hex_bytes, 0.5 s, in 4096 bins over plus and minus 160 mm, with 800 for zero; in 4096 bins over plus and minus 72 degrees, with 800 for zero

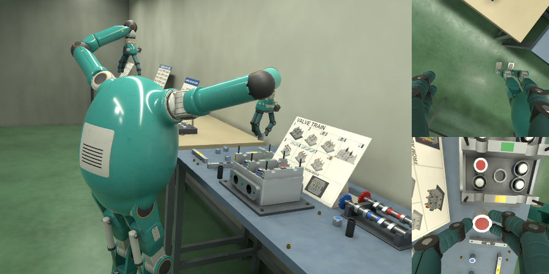R 260 316 1415, -1 100 -1, -87 -1 -50, 22, tips 0 -19 145, 12 20 146, -12 20 147. L -411 144 1960, 0 100 0, 81 0 -59, 126, tips 0 75 145, 12 -74 147, -12 -74 147. Base. Camera 1400, 2 24 97, 100 -7 0

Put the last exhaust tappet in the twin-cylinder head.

A727E7A587FE80589BF0C800800800800800800800800800800800800800800800000800800800800800800800800800800800800
